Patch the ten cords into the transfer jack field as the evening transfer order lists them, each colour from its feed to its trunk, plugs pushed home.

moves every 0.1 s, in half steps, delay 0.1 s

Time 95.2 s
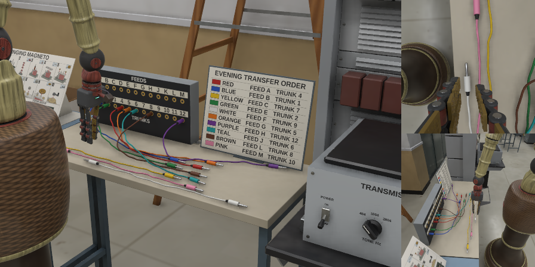C522 R403674693489599508555499584023e394507657

hold
hold
hold
hold
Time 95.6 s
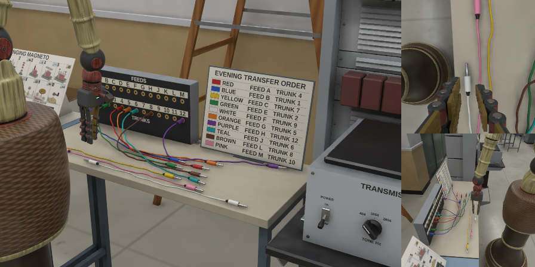C522 R403674693489599508555500584023e394507657

hold
R500498496
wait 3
R502506495
R506518493
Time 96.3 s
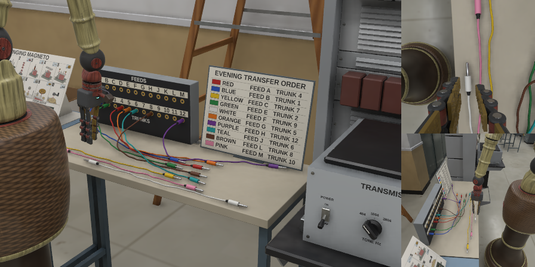C522 R403674692489599508555500584023e394507657

R513540490499500503500
R519556487497500503500
R518564486497498503500
R511560491
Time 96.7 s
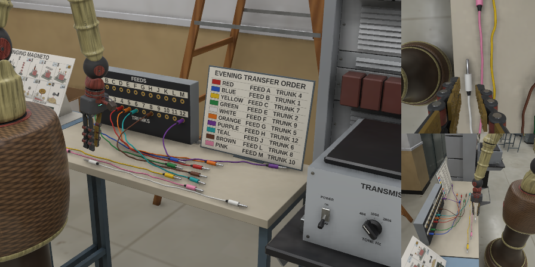C522 R406682691488599506555501584023e398514660

R504548494500500500500
R498536495
R496522495
R499512498
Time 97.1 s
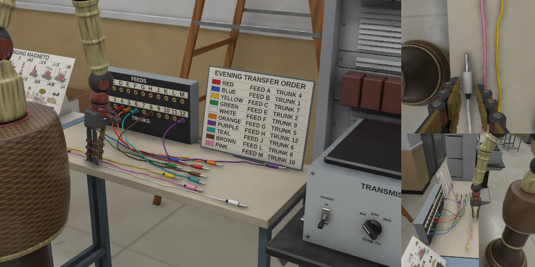C522 R407693690486599505554503584023e401524663

R501504497
hold
hold
hold
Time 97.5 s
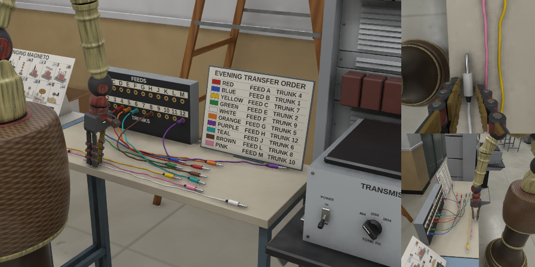C522 R407695690487599505554503584023e401526663

hold
R499498498500500500477
R499500498
hold
R501500497
hold
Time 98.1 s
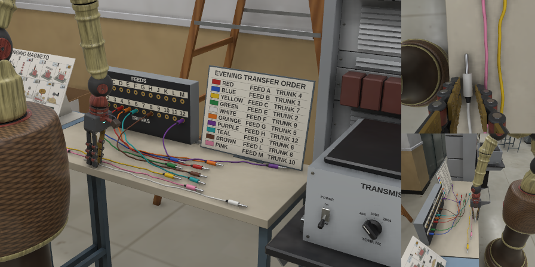C522 R407696690487599505554503584020e401526663

R500498496
hold
R500496496
R500490496
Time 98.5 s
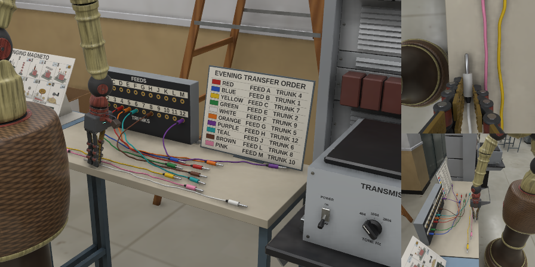C522 R407696690487599505554503584013e401526663

R503476497
R507450501500506500500
R514424507500512500500
R521410519500524500500
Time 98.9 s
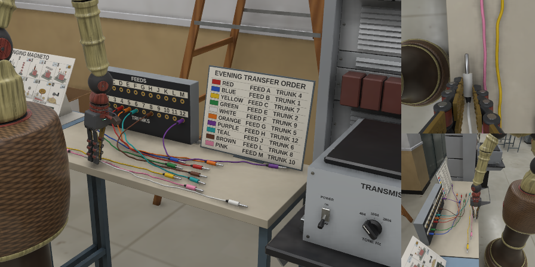C522 R407691690487599506555503583013e401522662

R528410529500536500500
R537426540500546500500
R542446545500552500500
R543462549500556500500
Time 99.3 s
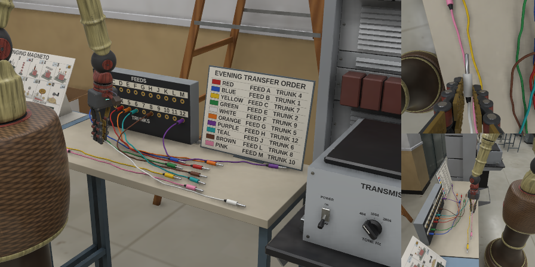C522 R413674696490599509573501569013e400508658

R545466552500558500500
R547472552502560499500
R546476550501560497500
R543484549501560497500
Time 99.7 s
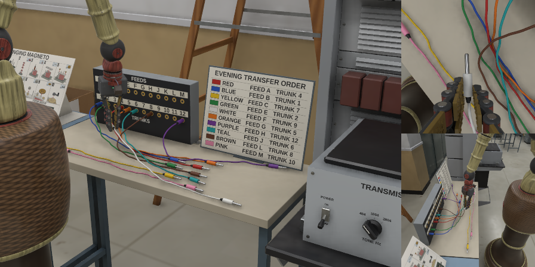C522 R422668707494599513594502534013e401505660

R544490551501558497500
R544496551501558497500
R547496552501558497500
R545496552501560497500
